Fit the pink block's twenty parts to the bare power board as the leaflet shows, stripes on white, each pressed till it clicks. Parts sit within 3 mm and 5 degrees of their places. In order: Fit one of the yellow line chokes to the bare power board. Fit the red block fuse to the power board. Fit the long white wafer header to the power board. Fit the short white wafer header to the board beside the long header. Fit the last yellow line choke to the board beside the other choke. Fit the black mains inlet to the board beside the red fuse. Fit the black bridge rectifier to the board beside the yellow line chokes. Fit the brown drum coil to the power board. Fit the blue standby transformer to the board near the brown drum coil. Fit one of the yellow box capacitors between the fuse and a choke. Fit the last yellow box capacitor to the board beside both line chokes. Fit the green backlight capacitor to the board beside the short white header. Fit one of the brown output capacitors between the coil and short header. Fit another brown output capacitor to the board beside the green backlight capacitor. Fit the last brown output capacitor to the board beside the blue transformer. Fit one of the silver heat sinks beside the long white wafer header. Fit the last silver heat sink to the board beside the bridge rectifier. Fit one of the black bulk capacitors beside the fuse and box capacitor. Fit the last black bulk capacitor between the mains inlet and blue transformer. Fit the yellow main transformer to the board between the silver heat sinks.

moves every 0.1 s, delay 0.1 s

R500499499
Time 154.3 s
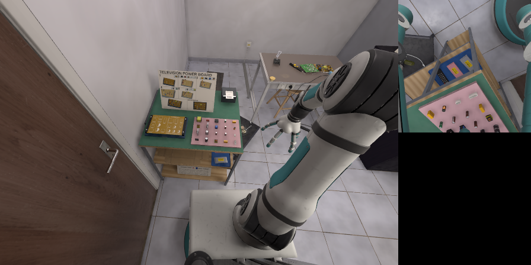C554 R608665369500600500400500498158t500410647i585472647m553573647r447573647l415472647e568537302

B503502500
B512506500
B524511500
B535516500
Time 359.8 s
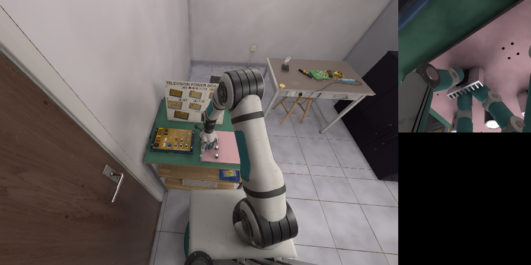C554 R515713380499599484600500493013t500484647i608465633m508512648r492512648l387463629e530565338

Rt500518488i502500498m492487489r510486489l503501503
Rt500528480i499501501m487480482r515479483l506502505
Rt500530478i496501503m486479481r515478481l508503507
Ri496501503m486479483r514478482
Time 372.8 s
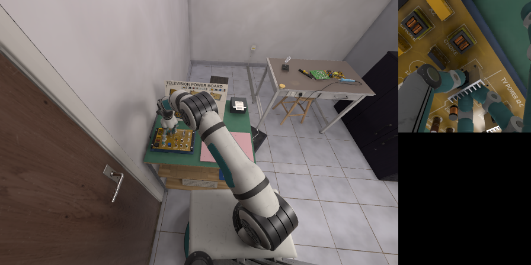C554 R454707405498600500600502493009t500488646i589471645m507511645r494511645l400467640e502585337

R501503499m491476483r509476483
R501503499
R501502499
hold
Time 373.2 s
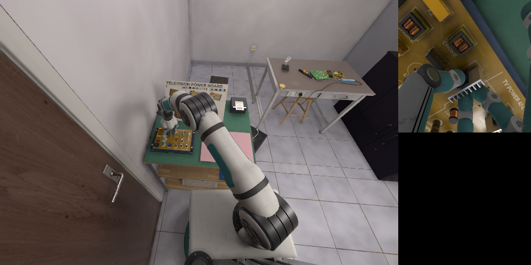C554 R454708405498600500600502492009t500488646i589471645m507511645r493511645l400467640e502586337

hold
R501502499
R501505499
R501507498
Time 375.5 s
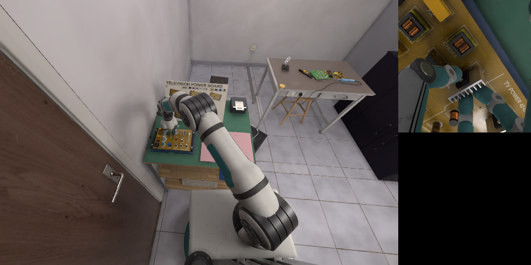C554 R454708405498600500600502492021t500481646i600468639m510516646r490516646l395466636e502586337

R502486499t500499500l493498494
R504481497t500498500i507497494m502501501r498502501
R514479492i506498495
R527482484l497499497
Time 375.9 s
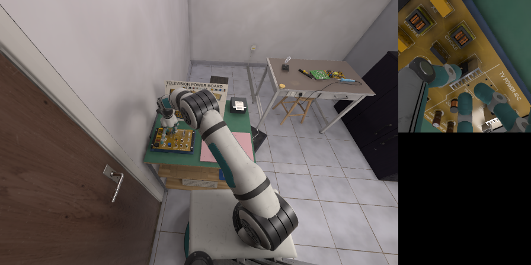C554 R456701404498600500600502492025t500479647i610464631m512516647r488517647l390464632e504579335

R539488478m501501500
R545494474
R548498473500500499500
R547499473
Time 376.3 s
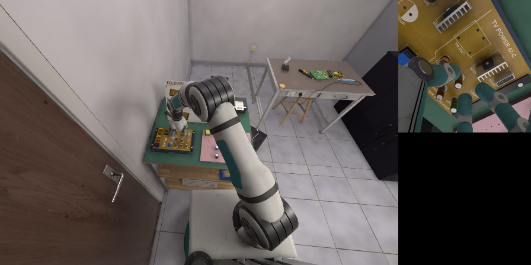C554 R475699394498600500600502492026t500479647i613463629m513517647r488517647l389464631e513564330

R547499473
R547498473
R548499473
R548499473
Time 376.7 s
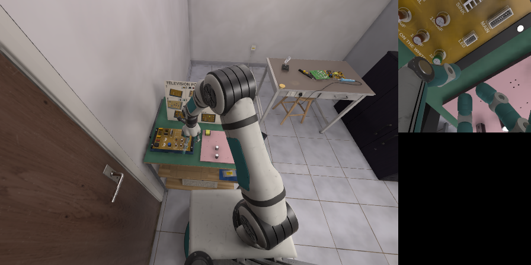C554 R495698383498600500600502492026t500479647i613463629m513517647r488517647l389464631e522554326

R547499473
R547499473
R547500473500500499500
R546502474
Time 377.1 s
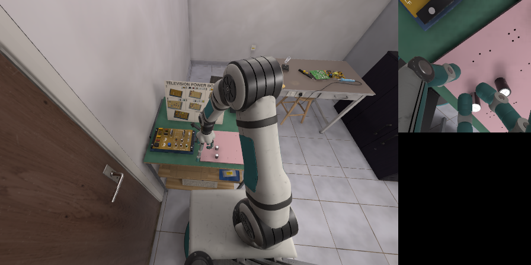C554 R516699371499600500600501492026t500479647i613463629m513517647r488517647l389464631e532548322

R540507477
R532512482499500499500
R519514489
R509513495
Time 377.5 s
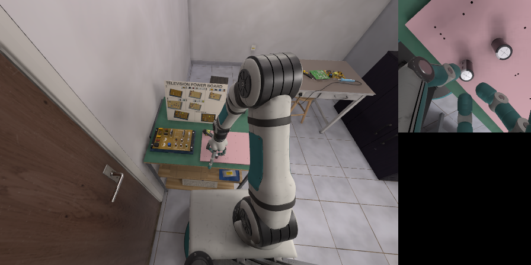C554 R529703364499600500600501492026t500479647i613463629m513517647r488518647l389464631e538548324

R504508498
hold
hold
hold
R500505499501500500500
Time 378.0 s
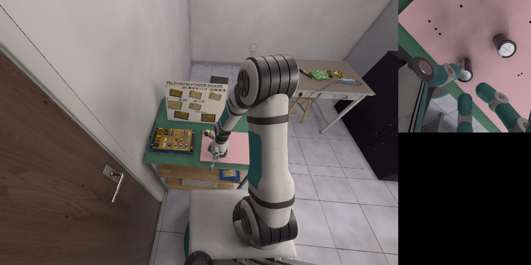C554 R530706364500600500600500492026t500479647i613463629m513517647r488518647l389464631e538549325

R500511499
R500514499
R501513499t500502500m499499500r501498500
R501508499t500505500m497496500r503495500
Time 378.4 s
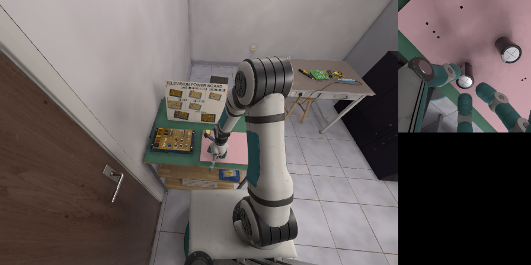C554 R530710363500600500600500492026t500479647i613463629m513517647r488518647l389464631e537553329

hold
Rt500505500m497496500r503495500
Rt500501499m499499499r501498499
Rt500512493i497501502m493491494r507490493l500500499
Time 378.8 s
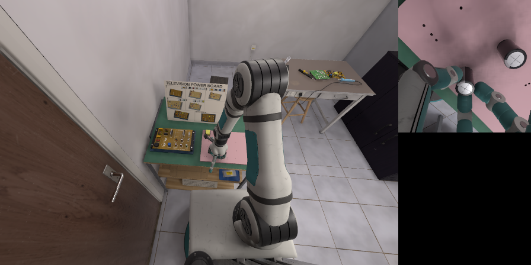C554 R530712364500600500600500492019t500483647i613463629m511515648r490514648l389464631e537553330

Rt500523485i494502505m487483487r513482486l503501502
Rt500529478i494502505m484478481r517477480l505502505
Rt500524484i494502505m487482486r514482486l506502505
R501496499t500519487i494502505m489484488r512485488l505502504
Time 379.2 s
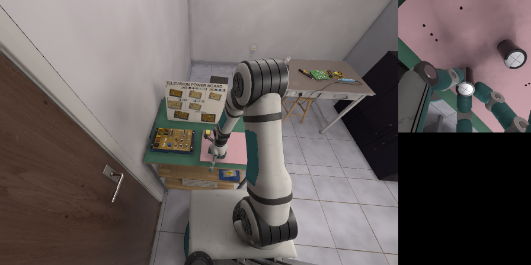C554 R530712364500600500600500492015t500485645i607465634m510514646r491512646l394466636e537553330

R501493499t500519488i494502504m489484489
R501489499i494502504l503501502
R501484499i494502504
R501479499i493502504l501500501
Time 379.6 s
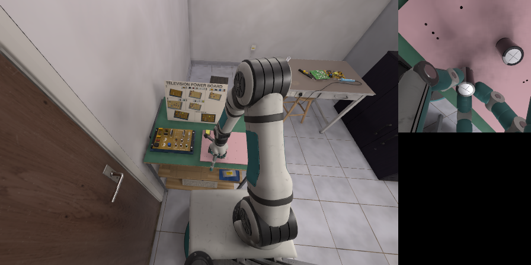C554 R530708363500600500600500492016t500485646i600468639m510514646r491512646l399468640e537550326

R500476500500498500500i493502504l503501502
R495474502500492499500i493502504
R488474504500484499500
R479480507500475500500i496501502m488484488
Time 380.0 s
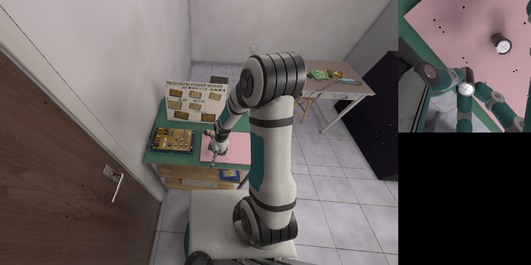C554 R528698364501600501600499501016t500485646i592470643m510513646r491512646l402468641e537544318

R473487509500469500500t500521486m487483487r513484487
R469493511500467500500t500523484m486481485r515482485
R468497511500466500500t500526481m485479483r516480483l501500500
R469499511499466501500t500527480m484478482r517479482
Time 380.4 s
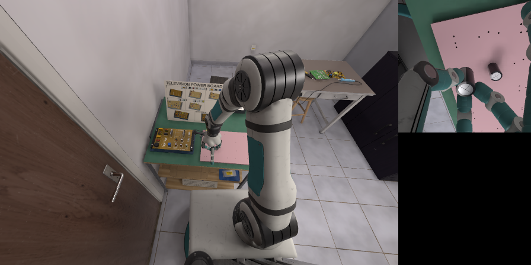C554 R515693369501600501589499546015t500485645i590471645m510513646r491512646l403468642e531544318

R469499511499466501500l501500501
R469499511500466500500l503501502
R468499511500466500500
R468499511500466501500l499500499
